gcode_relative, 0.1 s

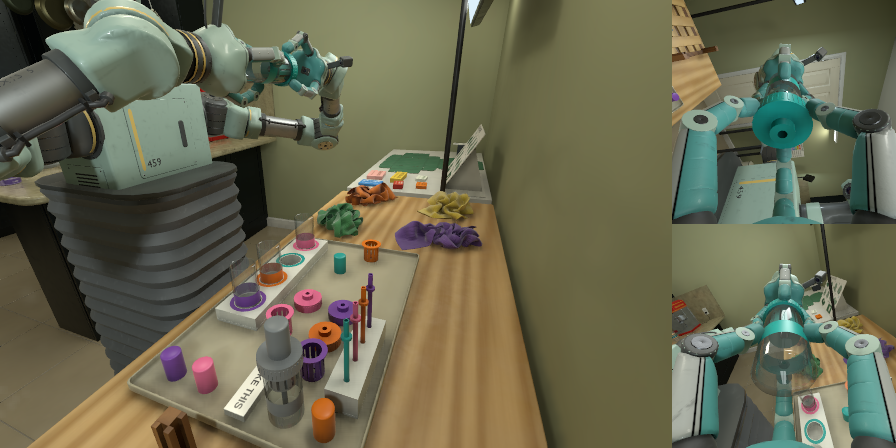R 399 -28 474, 0 100 0, 66 0 -75, 45, tips 0 -31 146, 26 15 146, -27 16 146. L 399 50 475, 0 -100 0, 35 0 94, 53, tips 0 33 145, 30 -18 146, -30 -18 146. Base. Camera 739 -537 431, -35 85 -39, 93 37 -2

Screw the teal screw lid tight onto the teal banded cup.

T1 G91 G1 X0.2 Y0.2 Z-0.3 A0.0 B11.0 C0.0 S30.2
T2 G91 G1 X0.0 Y0.0 Z0.0 A0.0 B-8.2 C-0.2 S37.8
